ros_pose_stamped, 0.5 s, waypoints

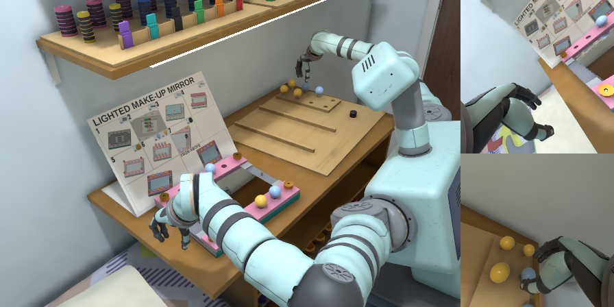R 694 -556 102, 0 1 -100, 85 -53 -1, 44, tips 13 11 105, 18 68 105, 4 68 106. L 467 425 137, 0 0 -100, -100 -8 1, 42, tips 12 -12 104, 18 -66 105, 3 -67 105. Base. Camera -12 802 754, 53 -64 -56, -79 -61 -5
right_pose: {position: {x: 0.6939, y: -0.5558, z: 0.1016}, orientation: {x: -0.875, y: -0.484, z: -0.001, w: 0.004}}
right_gripper: {position: 0.0443}
right_thumb: {thumb_x: 0.0126, thumb_y: 0.0111, thumb_z: 0.1046}
right_index: {index_x: 0.0183, index_y: 0.0678, index_z: 0.1052}
right_middle: {middle_x: 0.0037, middle_y: 0.0682, middle_z: 0.1057}
left_pose: {position: {x: 0.4674, y: 0.4253, z: 0.1367}, orientation: {x: 0.735, y: -0.678, z: 0.000, w: 0.003}}
left_gripper: {position: 0.0422}
left_thumb: {thumb_x: 0.0124, thumb_y: -0.0119, thumb_z: 0.1045}
left_index: {index_x: 0.0177, index_y: -0.0664, index_z: 0.1053}
left_middle: {middle_x: 0.0032, middle_y: -0.0672, middle_z: 0.1049}
base: {forward: 0.0000, left: 0.0000, turn_left: 0.000}

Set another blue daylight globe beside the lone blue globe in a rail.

right_pose: {position: {x: 0.6964, y: -0.5821, z: 0.0946}, orientation: {x: -0.887, y: -0.461, z: 0.001, w: 0.000}}
right_gripper: {position: 0.0446}
right_thumb: {thumb_x: 0.0126, thumb_y: 0.0112, thumb_z: 0.1046}
right_index: {index_x: 0.0182, index_y: 0.0679, index_z: 0.1052}
right_middle: {middle_x: 0.0032, middle_y: 0.0684, middle_z: 0.1057}
left_pose: {position: {x: 0.4675, y: 0.4254, z: 0.1368}, orientation: {x: 0.732, y: -0.681, z: -0.001, w: 0.003}}
left_gripper: {position: 0.0416}
left_thumb: {thumb_x: 0.0122, thumb_y: -0.0128, thumb_z: 0.1046}
left_index: {index_x: 0.0176, index_y: -0.0664, index_z: 0.1053}
left_middle: {middle_x: 0.0032, middle_y: -0.0672, middle_z: 0.1050}
base: {forward: 0.0002, left: 0.0000, turn_left: 0.000}
